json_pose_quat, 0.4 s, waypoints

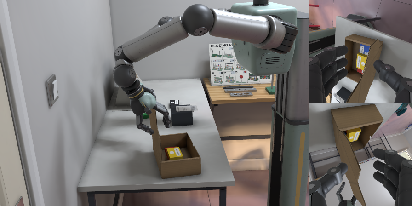R 545 -71 999, -47 69 -55, -88 -32 34, 44, tips 0 -31 145, 23 30 147, 0 30 146, -23 30 146. L 534 275 1048, -46 -10 -88, 88 5 -46, 44, tips 0 32 145, 23 -30 146, 0 -30 146, -23 -30 146. Base. Camera 648 1521 1598, -8 -94 -34, -99 10 -6
{"right": {"position": [0.545, -0.071, 0.999], "rotation": [0.131, -0.672, 0.568, 0.457], "gripper": 0.044, "thumb": [0.000, -0.031, 0.145], "index": [0.023, 0.030, 0.147], "middle": [0.000, 0.030, 0.146], "ring": [-0.023, 0.030, 0.146]}, "left": {"position": [0.534, 0.275, 1.048], "rotation": [0.139, -0.660, -0.712, 0.196], "gripper": 0.044, "thumb": [0.000, 0.032, 0.145], "index": [0.023, -0.030, 0.146], "middle": [0.000, -0.030, 0.146], "ring": [-0.023, -0.030, 0.146]}, "base": [0.000, 0.000, 0.000]}

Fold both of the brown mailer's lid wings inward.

{"right": {"position": [0.544, -0.062, 0.993], "gripper": 0.040, "thumb": [0.000, -0.028, 0.145], "index": [0.023, 0.027, 0.147], "middle": [0.000, 0.027, 0.146], "ring": [-0.023, 0.027, 0.146]}, "left": {"position": [0.534, 0.274, 1.038], "rotation": [0.141, -0.669, -0.703, 0.195], "gripper": 0.040, "thumb": [0.000, 0.029, 0.145], "index": [0.023, -0.027, 0.146], "middle": [0.000, -0.027, 0.146], "ring": [-0.023, -0.027, 0.146]}}
